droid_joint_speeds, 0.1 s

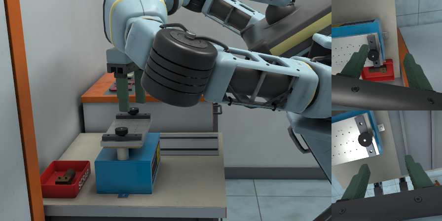R joints 153 26 -100 101 -63 88 74, 464 -85 1029, 1 0 -100, -2 -100 0, 60. L joints 137 38 -81 106 108 -103 -129, 464 160 1029, 0 -1 -100, 35 94 -1, 60. Torso joints 342. Base. Camera 291 1144 1290, 10 -96 -27, -100 -9 -4

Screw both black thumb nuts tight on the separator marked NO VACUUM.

[0.07, 0.14, 0.03, 0.18, 0.05, 0.03, 0.05, 0.46, 0.18, 0.18, -0.13, 0.15, 0.14, 0.06, -0.03, 0.45, 0.001, 0.000, 0.000, 0.00]
